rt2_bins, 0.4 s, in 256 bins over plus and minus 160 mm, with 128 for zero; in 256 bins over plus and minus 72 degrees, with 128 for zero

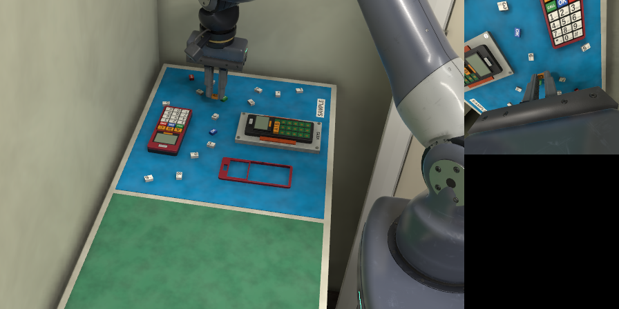R 468 -368 39, 1 0 -100, 100 -8 1, 14. Base. Camera 318 643 772, 8 -74 -66, -99 -15 5

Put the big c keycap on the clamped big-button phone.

0 81 145 139 127 128 202 230 128 128 128
